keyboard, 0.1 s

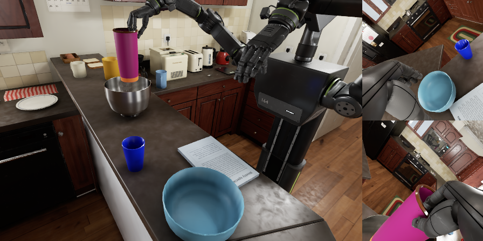R -169 139 862, -22 96 -17, -78 -27 -56, 0, tips 14 33 104, 17 44 106, 4 41 102, -11 41 102, -23 52 91. L 185 157 500, 0 100 0, 82 0 58, 81, tips 13 10 103, 18 -89 104, 3 -89 105, -11 -90 102, -24 -88 86. Camera 1609, 3 52 85, 100 -5 0

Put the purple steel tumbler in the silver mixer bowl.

R> a1 f1 w1
